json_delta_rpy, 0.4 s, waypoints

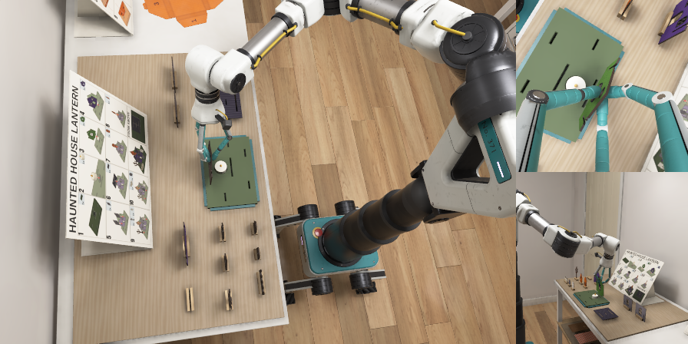R 521 -218 121, 0 42 -91, 100 -1 0, 0, tips 0 -7 199, 5 3 198, -5 3 198. Base. Camera 573 191 1174, -16 -31 -94, -98 14 12

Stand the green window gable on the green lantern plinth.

{"arm": {"position": {"x": -0.4, "y": -4.7, "z": -4.5}, "rotation": {"roll": -0.1, "pitch": 0.1, "yaw": 0.0}, "grip": 0.03, "thumb": {"thumb_x": 0.0, "thumb_y": 15.8, "thumb_z": -6.1}, "index": {"index_x": -14.0, "index_y": -9.1, "index_z": -6.0}, "middle": {"middle_x": 14.0, "middle_y": -9.0, "middle_z": -6.0}}, "base": {"forward": 0.0, "left": -0.1, "turn_left": 0.0}}
